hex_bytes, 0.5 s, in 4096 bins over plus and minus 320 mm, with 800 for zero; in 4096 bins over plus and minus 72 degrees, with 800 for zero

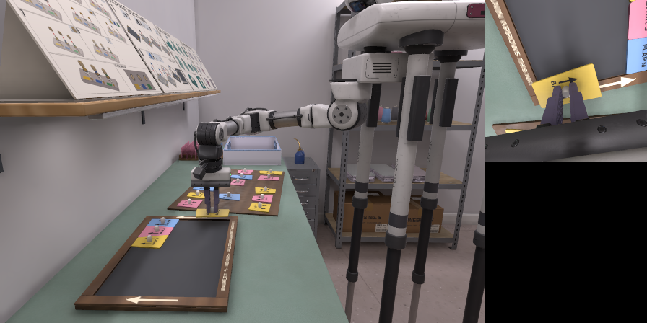R -93 351 865, 0 100 0, -100 0 5, 12. Base. Camera 410, 0 23 97, 100 1 0

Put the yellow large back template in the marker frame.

85B80B80C8098087E7FFF800800800
